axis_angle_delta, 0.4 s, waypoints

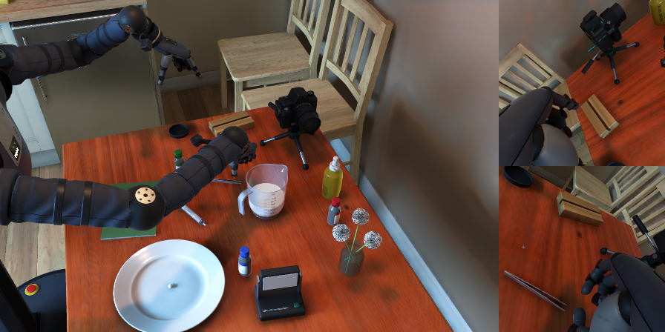R 658 17 820, 0 0 -100, 42 91 0, 9, tips 17 30 106, 18 64 108, 6 43 74, -10 40 66, -21 39 59. L 555 256 1002, 0 0 -100, -100 0 0, 72, tips 15 12 123, 16 -105 124, 6 -43 75, -10 -40 67, -21 -38 63. Base. Camera 407 -983 1782, 20 71 -68, 96 -28 -1

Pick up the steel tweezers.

right position: -4.3 3.3 -6.0; rotation: -0.02 0.08 1.00 1.0; gripper: 0.8; thumb: 0.0 0.0 0.0; index: 0.0 0.0 0.0; middle: 0.0 0.0 0.0; ring: 0.0 0.0 0.0; little: 0.0 0.0 0.0
left position: 0.0 0.0 0.0; gripper: 7.1; thumb: 0.0 0.0 0.0; index: 0.0 0.0 0.0; middle: 0.0 0.0 0.0; ring: 0.0 0.0 -0.1; little: 0.0 -0.1 -0.3
base: 0.0 0.0 0.0
